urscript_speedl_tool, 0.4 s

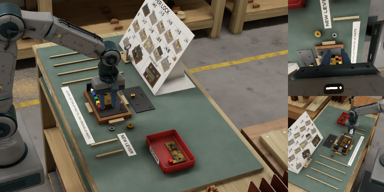R -69 1117 1383, -1 100 1, -92 0 -39, 32. Base. Camera 2104, 4 61 79, 100 -6 0

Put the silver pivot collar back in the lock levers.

speedl(in_tool([0.082, -0.006, 0.122, 0.00, 0.00, 0.00]), a=5)
rq_move(180)
set_base([0.000, 0.000, 0.000])
